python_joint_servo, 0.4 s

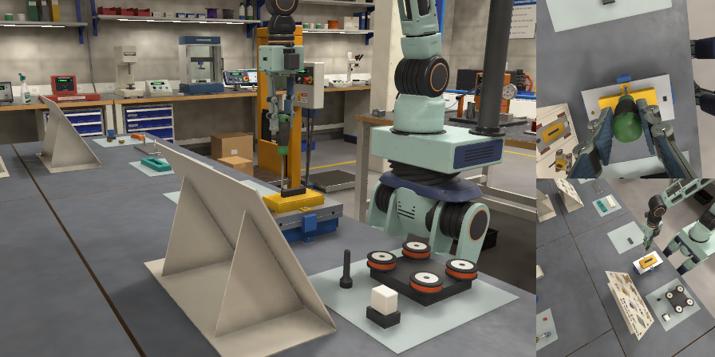R joints -4 9 -21 116 4 55 68, 409 -106 272, -1 0 -100, -100 -6 1, 31. Torso joints 443. Base. Camera 1078 878 442, -52 -81 -26, -84 54 0
arm.servo_j([-0.070, 0.162, -0.369, 2.032, 0.064, 0.964, 1.179])
arm.gripper.move(0.031)
torso.move(0.443)
base.move(0.000, 0.000, 0.000)

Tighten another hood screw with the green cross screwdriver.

arm.servo_j([-0.154, 0.153, -0.455, 2.046, 0.081, 0.966, 2.063])
arm.gripper.move(0.000)
